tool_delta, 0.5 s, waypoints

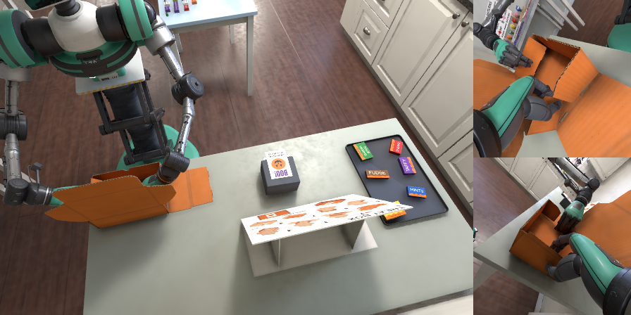R -535 873 349, 21 98 -4, 95 -20 23, 35, tips 16 37 123, 23 87 125, 6 86 125, -10 41 63, -21 39 57. L -316 898 373, -1 95 -31, 100 0 -3, 0, tips 26 -44 122, 23 -55 125, 6 -44 120, -10 -43 55, -22 -42 51. Base. Camera 927, -3 86 52, 100 4 0

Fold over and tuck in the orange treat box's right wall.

R505500504511497522496t500502500i500499500m500499500r500500500l499500501 L507501513500502500500t495469482i496521490m498509494r500500500l501501501 B500500500
